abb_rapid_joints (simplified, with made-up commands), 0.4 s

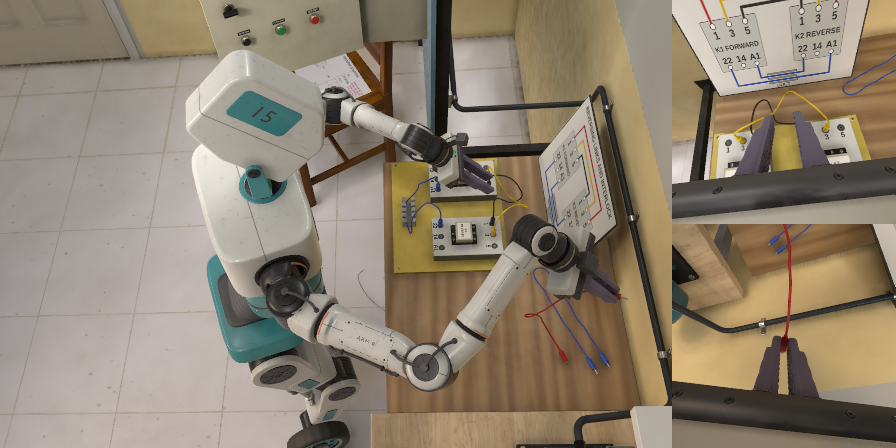R joints 96 51 -67 81 -123 93 -117, 644 -433 379, 58 -29 -76, 62 76 18, 10. L joints 59 22 -61 99 -147 78 44, 609 28 163, 64 -23 -74, -33 -94 0, 30. Torso joints 361. Base. Camera 68 -915 1708, 8 53 -84, 95 -31 -11
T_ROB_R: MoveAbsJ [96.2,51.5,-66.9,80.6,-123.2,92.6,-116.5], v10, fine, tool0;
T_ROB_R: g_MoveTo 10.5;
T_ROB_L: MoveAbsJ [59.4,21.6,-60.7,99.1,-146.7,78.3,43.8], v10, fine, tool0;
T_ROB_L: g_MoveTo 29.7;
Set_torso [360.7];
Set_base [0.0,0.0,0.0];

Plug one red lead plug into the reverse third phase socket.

T_ROB_R: MoveAbsJ [98.9,56.1,-63.4,85.3,-119.1,84.0,-134.4], v200, fine, tool0;
T_ROB_R: g_MoveTo 0.4;
T_ROB_L: MoveAbsJ [57.9,20.6,-62.7,103.1,-147.2,78.8,43.8], v150, fine, tool0;
Set_base [-0.1,0.0,0.0];
